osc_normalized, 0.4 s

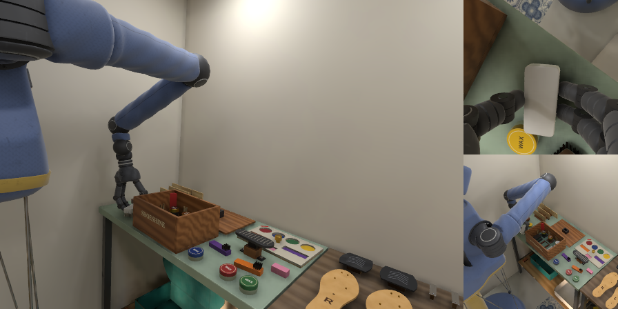R 571 153 43, 9 -20 -98, -43 88 -22, 37, tips 0 -30 176, 15 29 178, -15 30 178. Base. Camera -38 -796 421, 81 57 -11, 58 -81 7

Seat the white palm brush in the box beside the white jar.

[-0.007, -0.067, 0.426, -0.019, -0.005, -0.084, 0.71, 0.000, 0.000, 0.000, 0.000, 0.000, 0.000, 0.000, 0.000, 0.000, 0.000, 0.000, 0.000]
